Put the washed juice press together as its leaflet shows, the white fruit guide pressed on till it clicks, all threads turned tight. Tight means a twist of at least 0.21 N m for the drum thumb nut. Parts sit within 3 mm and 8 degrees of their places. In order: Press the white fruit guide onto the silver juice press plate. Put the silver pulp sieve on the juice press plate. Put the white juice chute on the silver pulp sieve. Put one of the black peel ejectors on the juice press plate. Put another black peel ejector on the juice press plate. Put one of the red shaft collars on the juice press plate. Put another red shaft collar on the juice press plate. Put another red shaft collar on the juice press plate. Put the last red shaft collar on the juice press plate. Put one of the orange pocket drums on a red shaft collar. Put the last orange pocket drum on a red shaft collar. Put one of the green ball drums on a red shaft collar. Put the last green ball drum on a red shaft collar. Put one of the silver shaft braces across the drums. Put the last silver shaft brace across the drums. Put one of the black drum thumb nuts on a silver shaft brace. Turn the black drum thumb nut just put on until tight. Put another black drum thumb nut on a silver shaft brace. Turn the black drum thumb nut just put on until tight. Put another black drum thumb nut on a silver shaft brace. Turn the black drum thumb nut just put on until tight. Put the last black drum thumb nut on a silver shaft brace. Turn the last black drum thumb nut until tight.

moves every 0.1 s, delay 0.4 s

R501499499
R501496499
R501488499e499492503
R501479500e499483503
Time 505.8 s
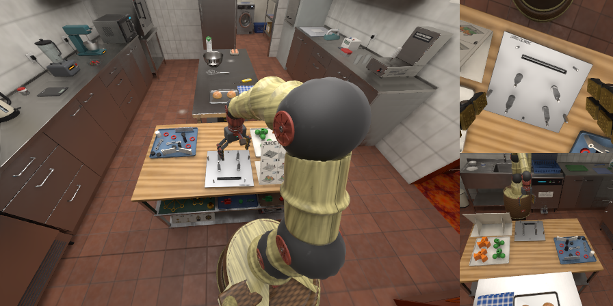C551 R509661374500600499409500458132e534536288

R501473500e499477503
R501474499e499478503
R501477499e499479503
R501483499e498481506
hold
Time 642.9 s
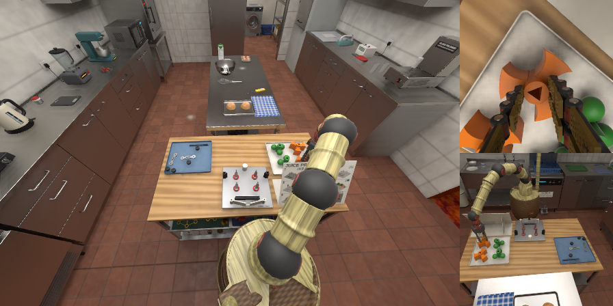C552 R639725413499600500426499432035e593593341

R500474499
R500464499
R500462498
R499462498
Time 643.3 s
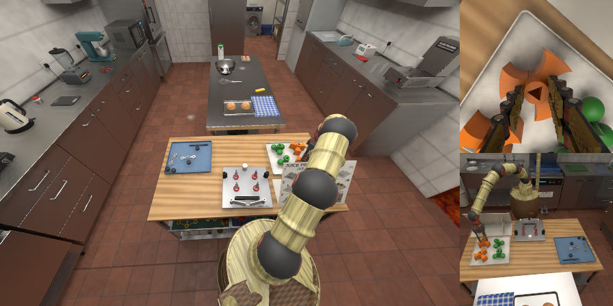C552 R639725413499600500426499432034e593593341

R499463499
R498464499
R496465499499501500500
R484467497499505500500
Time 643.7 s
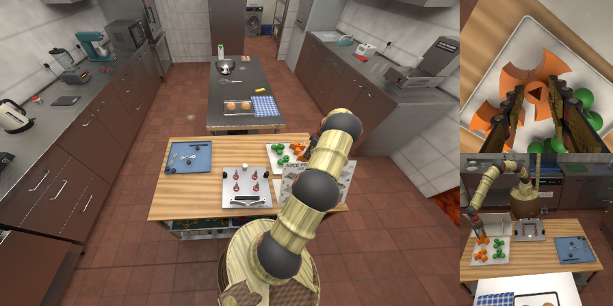C552 R639712413499600500426500432034e591586338

R471472496500509500500
R457479494500513500500
R450485494500515500500
R445490493500517501500
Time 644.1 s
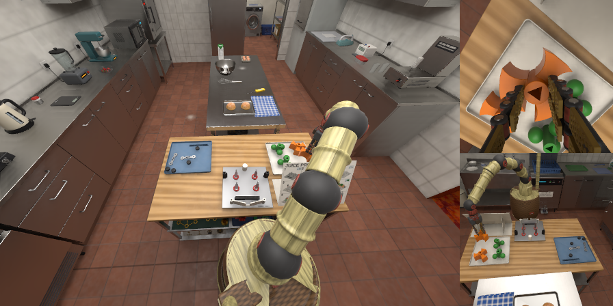C552 R638699413499600500426499433034e589579335

R443493493500518501500
R442494491500518501500
R441494489499518501500
R442493486499518501500
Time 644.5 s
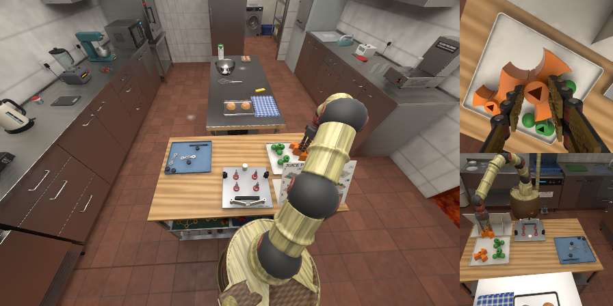C551 R621692412500600500415500448034e579570331

R443493483500519501500
R444493480500519501500
R444494477500519501500
R446494475499518501500
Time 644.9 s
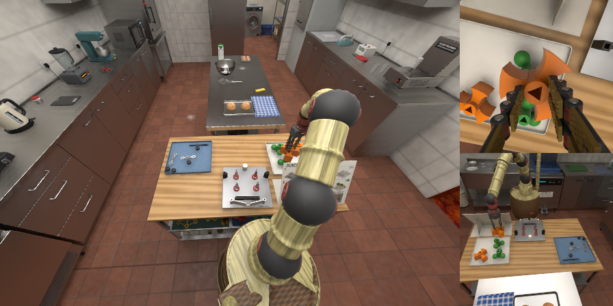C551 R598690408500600500404500471034e568562327

R447494473499518501500
R449495472500518502500
R450496472500517501500
R455501474499516501500
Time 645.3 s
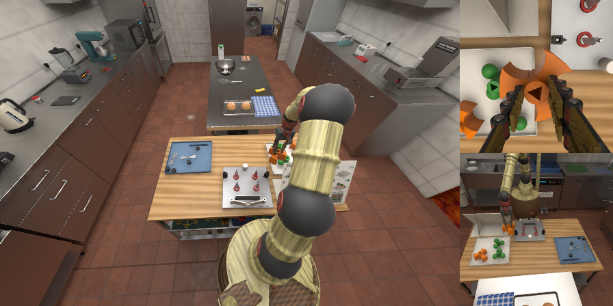C551 R576688401500600500400500497034e557555321

R460505478499514501500
R473510485500510501500
R484511491500505501500
R494507495
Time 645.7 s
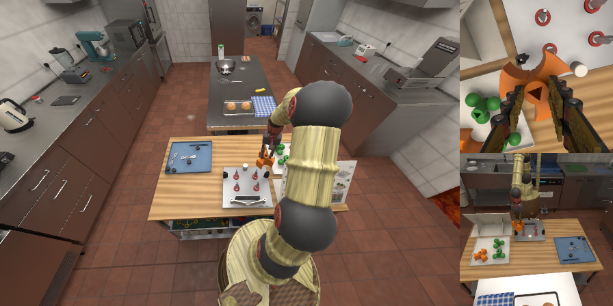C551 R556687390500600500402500522034e548549312

hold
hold
R500498498
hold
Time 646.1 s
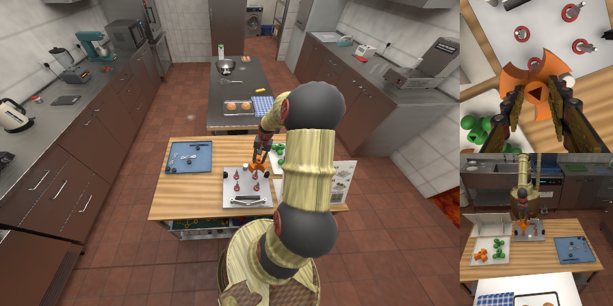C551 R547692385500600500406500533034e544548310

R501501498
R503507498501500499500
R503513498
R502515498
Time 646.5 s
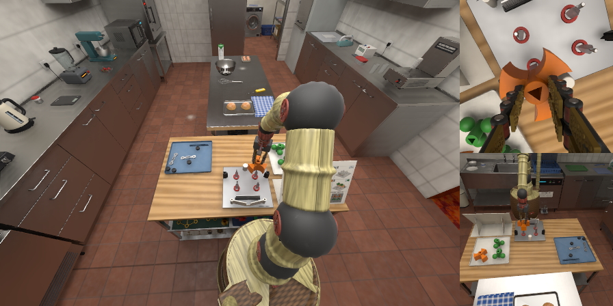C551 R546692385499600499406499533034e543548310

R500514498
R500513498
R499511498
R500510499
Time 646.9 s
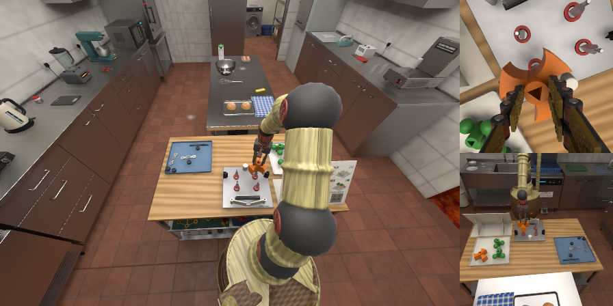C551 R547696384500600500406500533034e544549312

R500509499
R500509498
R499507498
hold
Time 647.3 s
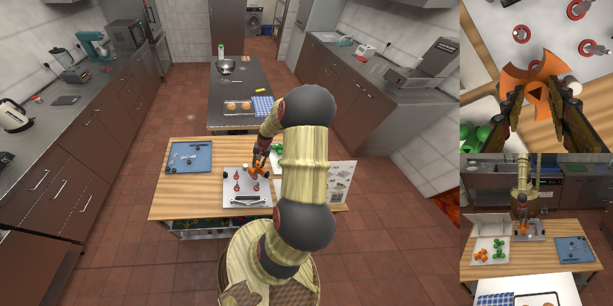C551 R547702384500600500406500533034e544552315

hold
hold
hold
R500506499
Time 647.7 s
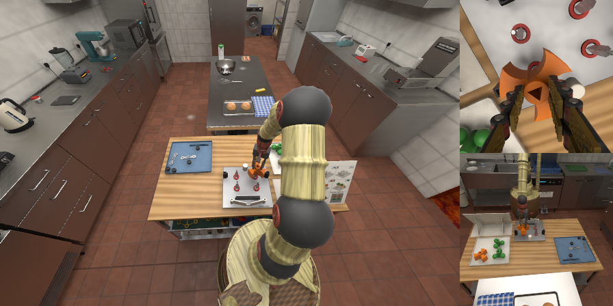C551 R547706384500600500406500533034e544554318

R500514499
R500520499
R499519500
R499516498
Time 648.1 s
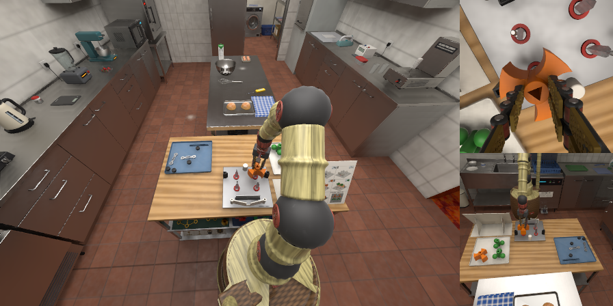C551 R547706384500600500406500533034e544554318

R500512498
R500508498
R500507499
hold
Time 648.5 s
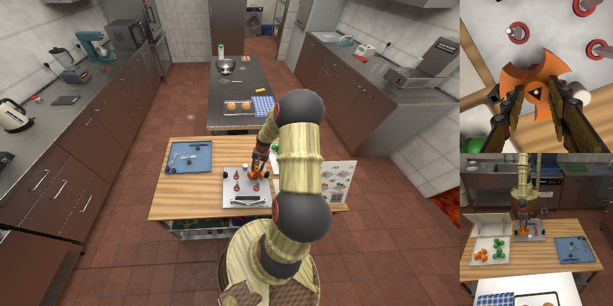C551 R547715384500600500406500533034e544559323

hold
R499501498500500500515
hold
hold
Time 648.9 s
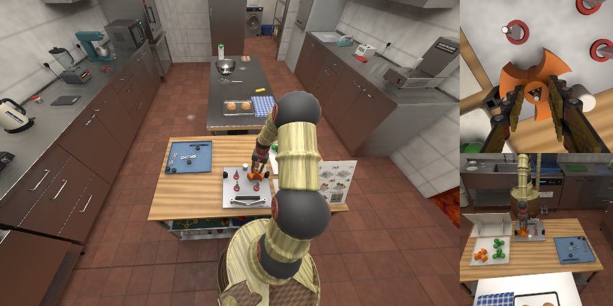C551 R547719384500600500406500533034e545561326

hold
R500499499
hold
R500497498
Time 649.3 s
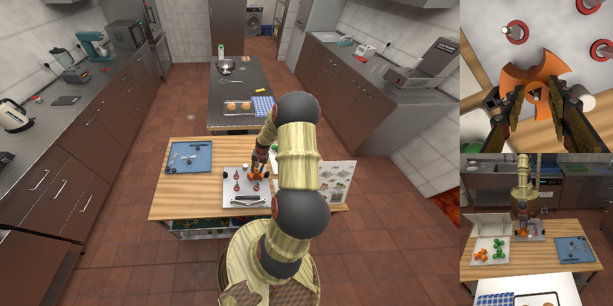C551 R547719384500600500406500533036e544561326

R500486498
R502474501
R509468513
R518472524
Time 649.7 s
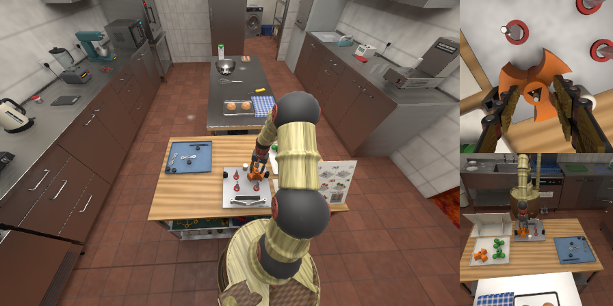C551 R547719384500600500406500533050e545562326

R525482536
R529490542
R531496544
R532498544500499500500
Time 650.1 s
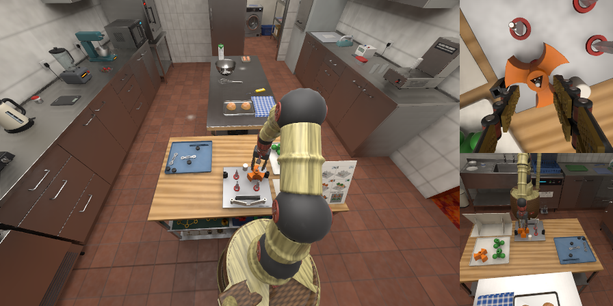C551 R550710388500600501406500533050e545558323

R533499542
R534499542501499499500
R536498540
R538499538
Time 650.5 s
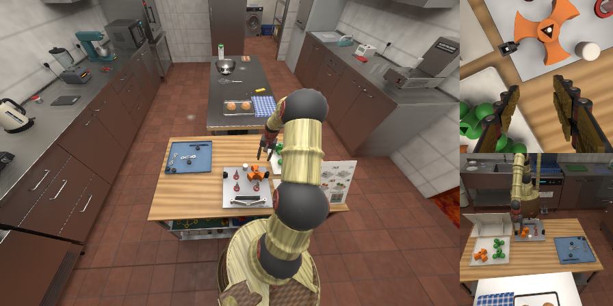C551 R561707404499600499406500533050e550562329

R541499535
R544499532501499499500
R547499527
R548499524
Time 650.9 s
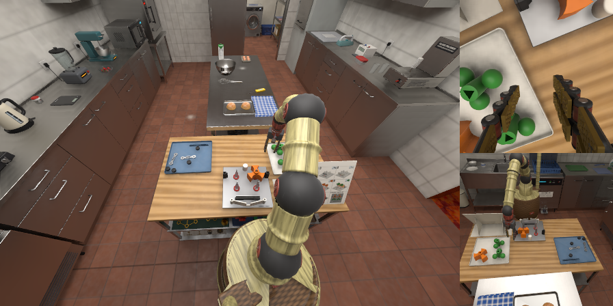C552 R575707421499600499405500532050e557571339

R550499520
R551499518
R552499515501499499500
R553499514
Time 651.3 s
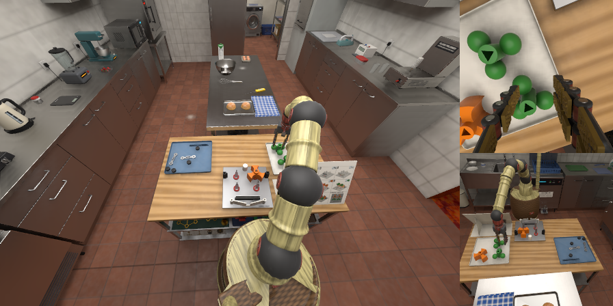C552 R593708434500600499405500531050e566582347

R551501513
R548504512
R543508510
R536512509501499499500
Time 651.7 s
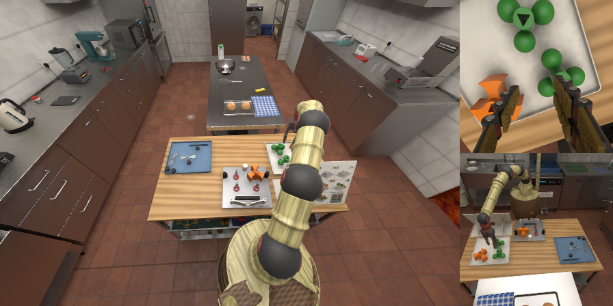C552 R614708441500600499405500530050e576593352

R523514505
R511514502
R503507499
hold
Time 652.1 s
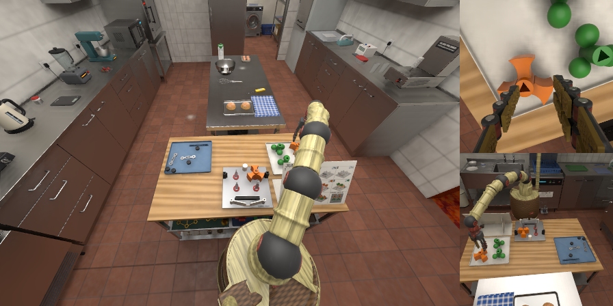C552 R632711447500600500405500530049e586609355

hold
R499498498500500500500
hold
hold
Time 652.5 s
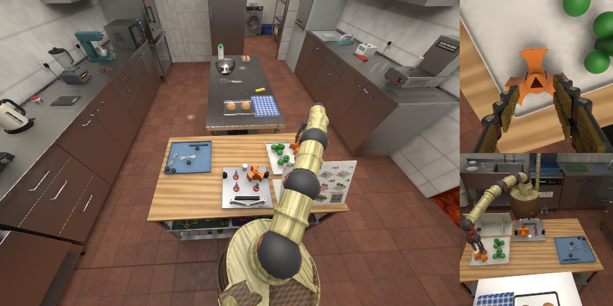C552 R637716448500600500404500529050e590620357

hold
hold
R498497497
R498497496
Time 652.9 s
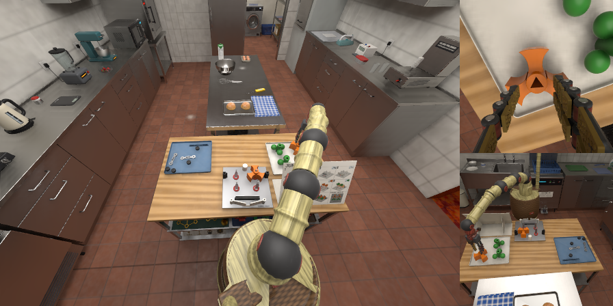C552 R637716448500600500404500529049e590621357

R498497496
hold
hold
R499498497
